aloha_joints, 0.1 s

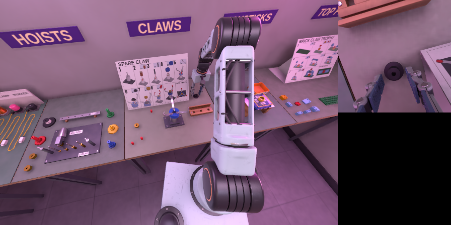R joints -4 51 -3 81 3 48 -18, 614 18 880, 0 0 -100, -31 95 0, 46. Torso joints 395. Camera -9 143 1520, 56 6 -83, 11 -99 0
[-0.072, 0.894, -0.061, 1.410, 0.057, 0.840, -0.318, 0.33, 0.395]

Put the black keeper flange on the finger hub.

[-0.071, 0.896, -0.060, 1.415, 0.057, 0.834, -0.318, 0.33, 0.395]
